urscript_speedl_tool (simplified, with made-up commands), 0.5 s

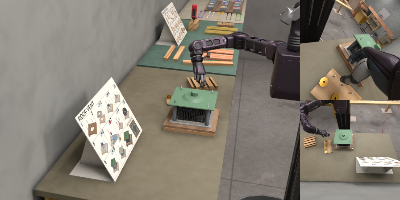R 292 828 1976, 0 100 0, 19 0 -98, 45, tips 13 10 105, 20 68 106, 5 68 105, -8 34 55, -17 33 50. Base. Camera 951, 1 43 90, 100 -2 0

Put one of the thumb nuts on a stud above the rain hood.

speedl(in_tool([0.028, -0.055, 0.166, -0.01, -0.01, -0.13]), a=5)
rq_move(112)
set_thumb([0.000, 0.000, 0.000])
set_index([0.000, 0.000, 0.000])
set_middle([0.000, 0.000, 0.000])
set_ring([0.000, 0.000, 0.000])
set_little([0.000, 0.000, 0.000])
set_base([0.000, 0.000, 0.000])
